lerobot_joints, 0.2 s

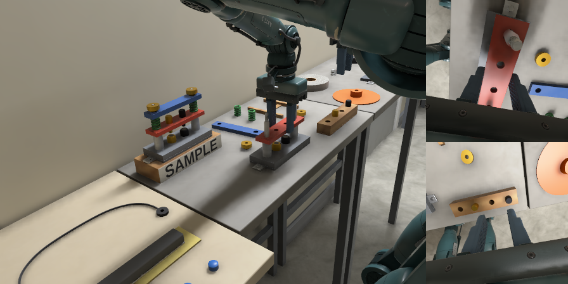R joints 113 68 -118 129 -87 80 59, 348 -270 151, 0 0 -100, -1 -100 0, 33. L joints 103 11 -120 105 -83 61 -2, 378 9 75, -1 0 -100, 100 0 -1, 39. Torso joints 442. Base. Camera -59 717 456, 61 -65 -45, -75 -66 -7
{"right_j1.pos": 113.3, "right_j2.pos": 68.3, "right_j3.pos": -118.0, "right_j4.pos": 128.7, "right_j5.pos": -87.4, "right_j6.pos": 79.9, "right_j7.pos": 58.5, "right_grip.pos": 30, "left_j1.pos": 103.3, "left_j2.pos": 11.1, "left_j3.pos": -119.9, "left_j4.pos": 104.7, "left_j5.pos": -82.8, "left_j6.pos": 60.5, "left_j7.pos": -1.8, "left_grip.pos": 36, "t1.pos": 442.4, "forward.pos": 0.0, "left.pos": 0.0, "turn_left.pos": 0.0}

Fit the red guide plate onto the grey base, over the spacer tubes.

{"right_j1.pos": 113.3, "right_j2.pos": 68.2, "right_j3.pos": -118.0, "right_j4.pos": 128.6, "right_j5.pos": -87.3, "right_j6.pos": 79.9, "right_j7.pos": 58.5, "right_grip.pos": 31, "left_j1.pos": 102.9, "left_j2.pos": 11.0, "left_j3.pos": -120.2, "left_j4.pos": 104.5, "left_j5.pos": -83.1, "left_j6.pos": 60.3, "left_j7.pos": -1.8, "left_grip.pos": 0, "t1.pos": 442.4, "forward.pos": 0.0, "left.pos": 0.0, "turn_left.pos": 0.0}
